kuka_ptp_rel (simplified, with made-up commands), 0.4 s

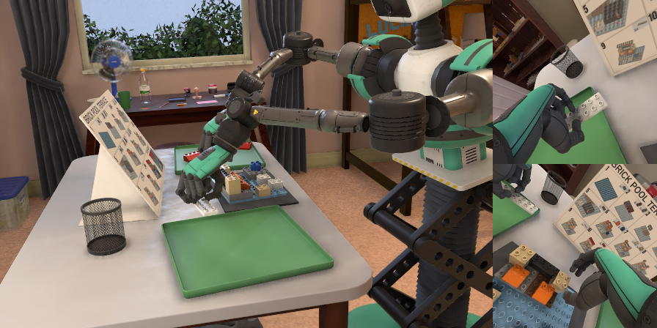R joints 127 61 -121 114 66 -53 58, 563 -217 92, -1 1 -100, 100 7 -1, 37, tips 15 21 125, 24 72 125, 7 72 125, -10 42 56, -22 42 51. L joints 98 19 -89 76 50 -73 70, 666 25 67, 1 1 -100, -99 -11 -1, 8, tips 17 -31 106, 18 -63 108, 6 -44 65, -10 -42 58, -22 -41 53. Torso joints 172. Base. Camera 830 966 459, -26 -92 -30, -96 29 -4

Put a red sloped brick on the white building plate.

R: PTP_REL {A1 0.09, A2 10.97, A3 -0.99, A4 -9.32, A5 14.57, A6 6.57, A7 -32.81}
R: GRIP(75.2)
R: SET_thumb({thumb_x -0.1, thumb_y -14.0, thumb_z 0.1})
R: SET_index({index_x 0.0, index_y 14.4, index_z 0.1})
R: SET_middle({middle_x 0.0, middle_y 15.1, middle_z 0.1})
R: SET_ring({ring_x 0.1, ring_y -1.2, ring_z 5.2})
R: SET_little({little_x 1.0, little_y -2.4, little_z 3.5})
L: PTP_REL {A1 1.69, A2 -9.37, A3 0.52, A4 3.24, A5 0.03, A6 -6.32, A7 6.07}
L: GRIP(3.8)
L: SET_index({index_x -0.5, index_y 0.4, index_z -0.9})
